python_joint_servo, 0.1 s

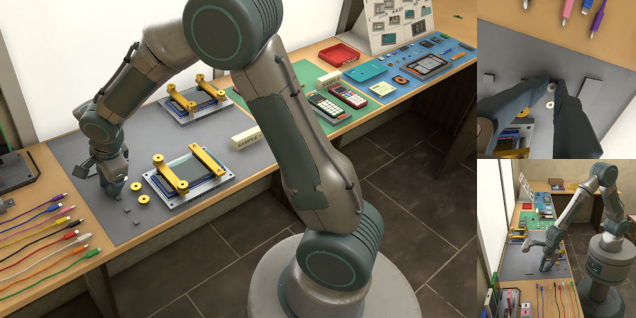R joints -1 28 113 -15 25 129, 583 -14 12, 25 -11 -96, 88 -39 27, 15. Torso joints 38. Base. Camera 22 474 760, 30 -67 -68, -88 -47 6
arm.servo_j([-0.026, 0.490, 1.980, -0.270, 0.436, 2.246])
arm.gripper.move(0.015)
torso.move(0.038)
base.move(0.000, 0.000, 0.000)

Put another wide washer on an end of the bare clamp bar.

arm.servo_j([-0.025, 0.493, 1.980, -0.270, 0.435, 2.246])
arm.gripper.move(0.011)
